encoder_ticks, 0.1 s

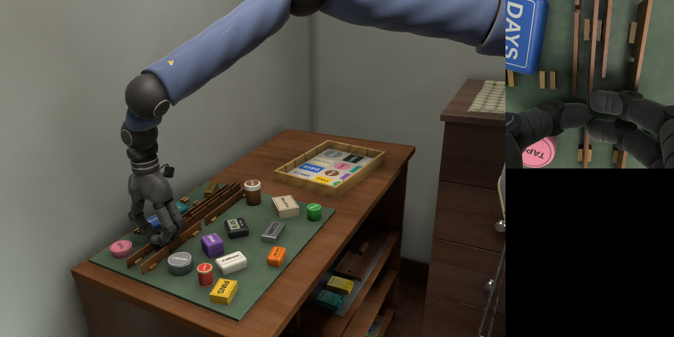R joints 106 -5 -128 66 -59 29 -5, 895 150 32, 0 0 -100, -98 18 0, 0, tips 0 -11 158, 15 9 159, -15 9 159. Torso joints 585. Camera 321 902 597, 36 -84 -40, -93 -36 -7
3255,1987,596,2803,1378,2383,1995,0,0,-11,158,15,9,159,-15,9,159,585

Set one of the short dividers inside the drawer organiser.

3264,1990,600,2808,1373,2387,1994,0,0,-3,154,15,4,157,-15,3,156,585
